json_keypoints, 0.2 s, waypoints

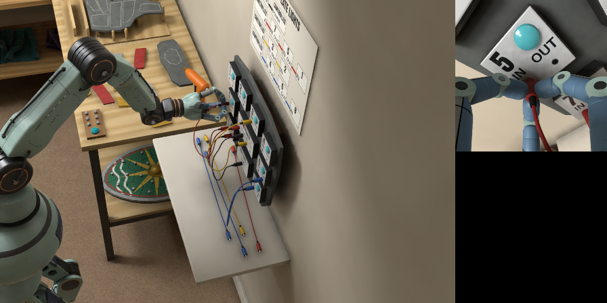R 679 181 1054, 99 -2 -11, -11 -25 -96, 8, tips 0 -12 131, 12 6 131, -9 5 131. Base. Camera 168 -1186 2425, 24 63 -74, 95 -31 5
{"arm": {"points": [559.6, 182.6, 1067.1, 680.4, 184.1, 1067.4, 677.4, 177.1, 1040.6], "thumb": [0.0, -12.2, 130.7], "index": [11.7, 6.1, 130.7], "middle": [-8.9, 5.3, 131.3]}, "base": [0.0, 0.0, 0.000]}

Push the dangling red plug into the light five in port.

{"arm": {"points": [561.3, 181.5, 1067.1, 681.6, 181.9, 1063.6, 679.4, 176.9, 1044.4], "thumb": [0.0, -6.2, 126.8], "index": [1.7, 1.1, 124.7], "middle": [0.1, 0.3, 124.3]}}
